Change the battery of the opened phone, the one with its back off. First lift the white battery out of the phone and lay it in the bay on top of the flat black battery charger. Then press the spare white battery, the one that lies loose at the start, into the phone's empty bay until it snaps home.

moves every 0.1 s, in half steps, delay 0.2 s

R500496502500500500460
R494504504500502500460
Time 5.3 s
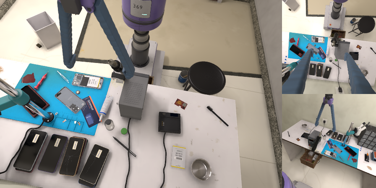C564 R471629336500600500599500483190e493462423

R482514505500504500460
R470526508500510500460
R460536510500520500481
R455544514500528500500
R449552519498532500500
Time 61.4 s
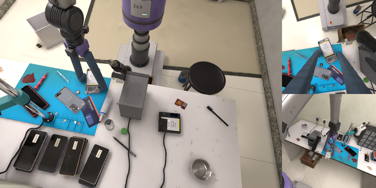C564 R445701362500600500587500450102e462494399

R496498506500538500500
R494498504500538500500
R494498504500536500500
R494498504500536500500
R494498504500538502500
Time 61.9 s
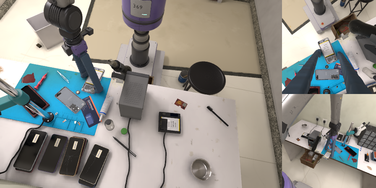C564 R444701363500600500564500423102e461494400

R494498504500538502500
R496500504500536500500
R494500504500536500500
R494500504500538500500
R496500504500538500500
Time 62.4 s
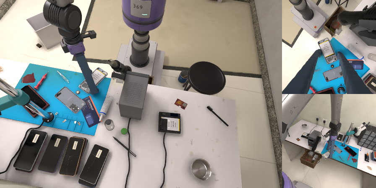C564 R443701364500600500534500406102e461494400

R494500504500536500500
R496498504500536500500
R496498502500538500500
R496498504500538500500
R496500504500536500500
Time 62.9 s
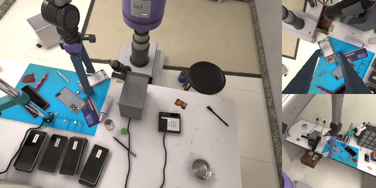C564 R441701365500600500499500400102e460494401

R496500504500536500500
R496500502500538500500
R496500502500538500500
R498500502500536500500
R498498504500536500500
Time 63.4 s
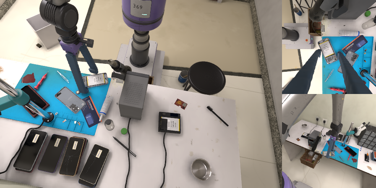C564 R440701365500600500464500407102e459494401

R496498504500534500500
R496500502500530500500
R498500500500522500500
R498498500500516500508
R498486502500504500500
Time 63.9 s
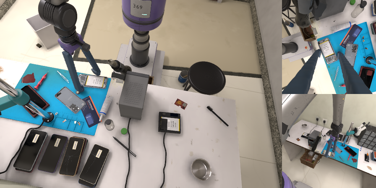C564 R439701366500600500438500422102e458494401

R502472502500492500500
R512462501500486500500
R520464499500486500460
R532476494500492500460
R538490496500496500460
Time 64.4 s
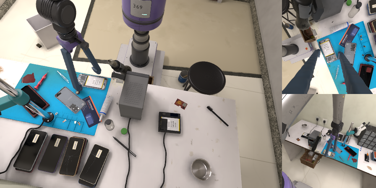C564 R441695366500600500440500420110e461489404

R530502496500500500460
R518506499500500500460
R508504500500500500460
hold
R500498502500500498500
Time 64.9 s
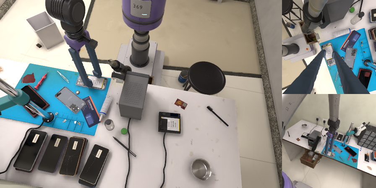C564 R448695364499600500442500419023e466489402

hold
hold
hold
R500500502
R500506500
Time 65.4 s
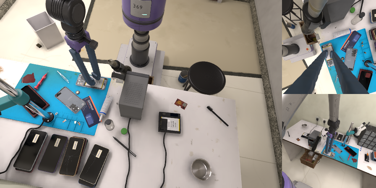C564 R448695364500600500442500419014e466489402

R500508500
R500508500
R500508502498500500500
R500508502
R500506502
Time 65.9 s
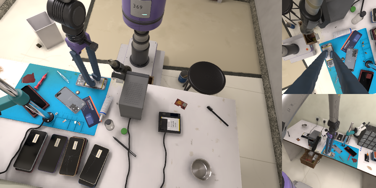C564 R448698364500600500442500419014e465491401

R500506500
R502510500
R502516500
R500520500
R500524500
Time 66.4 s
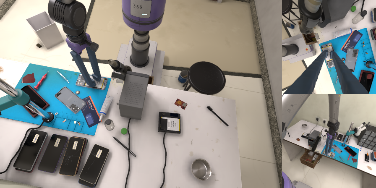C564 R448698364500600500442500419014e464492400

R500498500
hold
hold
hold
hold
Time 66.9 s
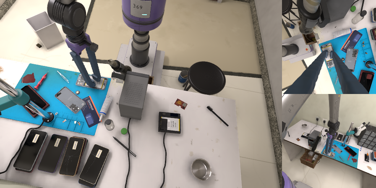C564 R448698364500600500442500419013e464492400

hold
R500484504
R500466504
R496446506
R495434512500500500540
R491422515500500500540
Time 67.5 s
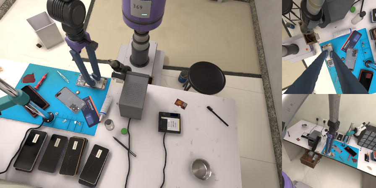C564 R448694364500600499442499419014e466487404

R489414519502500500540
R489422519502500500540
R489438517502500500540
R491456513502500500540
R494468508502500500540
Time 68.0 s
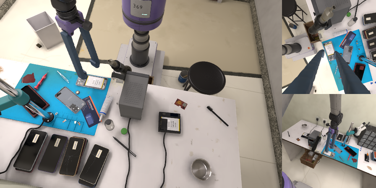C564 R445674369500600499442499419080e470473418

R498482504500500500531
R500492502
hold
hold
hold
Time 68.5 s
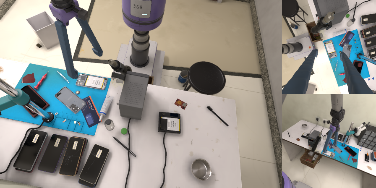C564 R444669370500600499442499419140e470470421

hold
hold
hold
hold
hold
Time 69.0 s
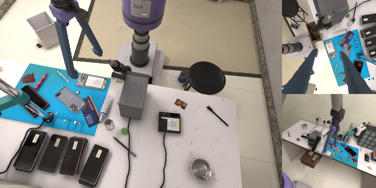C564 R444669370500600499442499419140e470470421

hold
hold
hold
hold
hold
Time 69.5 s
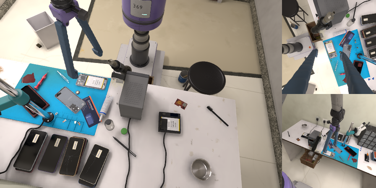C564 R444669370500600499442499419140e470470421

done
